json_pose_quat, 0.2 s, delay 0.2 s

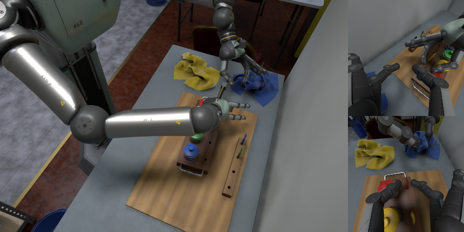R 567 152 941, -15 77 -63, 98 21 3, 18, tips 0 -18 145, 23 99 133, 0 18 146, -23 99 132. L 582 242 996, 65 -47 -59, -59 -81 -1, 27, tips 0 23 145, 23 -100 132, 0 -22 147, -23 -102 129. Base. Camera 751 -401 1664, -33 46 -83, 81 59 1
{"right": {"position": [0.567, 0.152, 0.941], "rotation": [0.329, -0.563, -0.704, -0.281], "gripper": 0.018, "thumb": [0.000, -0.018, 0.145], "index": [0.023, 0.099, 0.133], "middle": [0.000, 0.018, 0.146], "ring": [-0.023, 0.099, 0.132]}, "left": {"position": [0.582, 0.242, 0.996], "rotation": [0.137, 0.848, -0.278, 0.430], "gripper": 0.027, "thumb": [0.000, 0.023, 0.145], "index": [0.023, -0.100, 0.132], "middle": [0.000, -0.022, 0.147], "ring": [-0.023, -0.102, 0.129]}, "base": [0.000, 0.000, 0.000]}

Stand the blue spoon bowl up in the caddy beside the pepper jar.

{"right": {"position": [0.562, 0.091, 0.972], "rotation": [0.308, -0.622, -0.647, -0.315], "gripper": 0.036, "thumb": [0.000, -0.029, 0.145], "index": [0.023, 0.103, 0.129], "middle": [0.000, 0.028, 0.146], "ring": [-0.023, 0.102, 0.129]}, "left": {"position": [0.628, 0.194, 0.977], "rotation": [0.168, 0.827, -0.349, 0.408], "index": [0.023, -0.104, 0.128], "middle": [0.000, -0.021, 0.147]}}
